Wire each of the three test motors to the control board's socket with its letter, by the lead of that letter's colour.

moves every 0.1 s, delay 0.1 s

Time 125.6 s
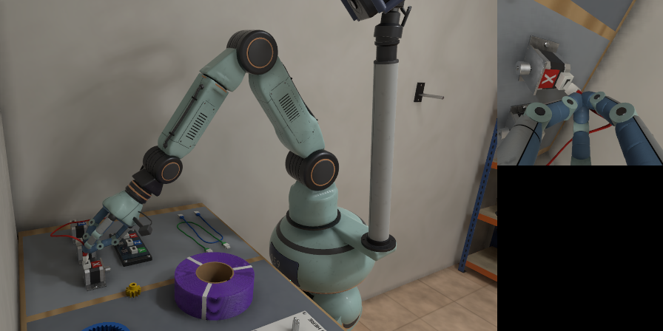C517 R418616444441573465434432468000t500496648i506505649m494505649e504501487

hold
R499499500500498500500t500510495i487491492m513491492
R499499501499495500500t500511494i486491491m514490491
R499499502499494500500i485490490m515490491
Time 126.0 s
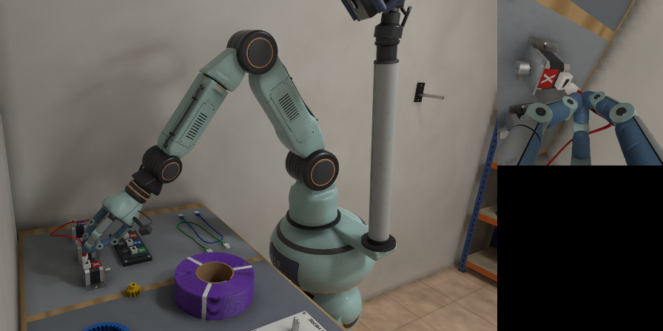C517 R418615444442573464435432467000t500496648i506505649m494505649e504501487

R499500501499494500500t500512493i484489489m516489489
R499499500499493500500t500513493i483489489m517488489
R499500501499492500500t500514492i482488487m518488487
R499500502499490500500t500513493i483489489m516489489
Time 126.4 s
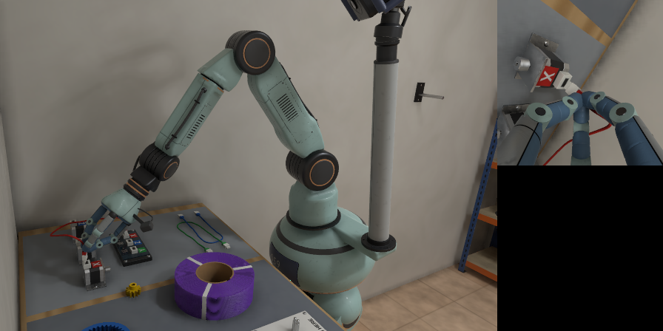C517 R418615444446572457438431462000t500496648i506505649m494505649e503501489

R498500502499489500500t500509496i488492493m511492493
R498499501499488500500
R498499502499486500500m512492493
R499500502498485499500t500510495i486491492m513491492
